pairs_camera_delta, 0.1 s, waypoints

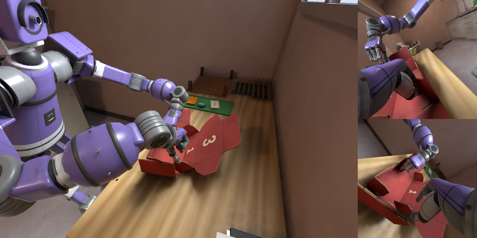R 3 124 562, 29 81 51, 20 -58 79, 19, tips 15 23 125, 15 71 125, 6 43 74, -10 40 66. L -62 89 774, -14 94 32, 26 -28 92, 0, tips 8 -37 123, 18 -44 123, 6 -46 60, -10 -43 55. Base. Camera 1372, -2 -81 -59

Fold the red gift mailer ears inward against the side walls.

R: position x=-2 y=+23 z=+27 rotation rx=+0.3 ry=-0.4 rz=+0.5 grip=-9 thumb thumb_x=+1 thumb_y=+5 thumb_z=-1 index index_x=+1 index_y=-3 index_z=-1 middle middle_x=+0 middle_y=+0 middle_z=+0 ring ring_x=+0 ring_y=+0 ring_z=+0 | L: position x=-1 y=+11 z=+6 rotation rx=+0.1 ry=-0.3 rz=+1.1 grip=+1 thumb thumb_x=+10 thumb_y=-31 thumb_z=-14 index index_x=+4 index_y=+23 index_z=-14 middle middle_x=+0 middle_y=+1 middle_z=+3 ring ring_x=+0 ring_y=+1 ring_z=+1 | base forward=+0 left=+0 turn_left=+0.0
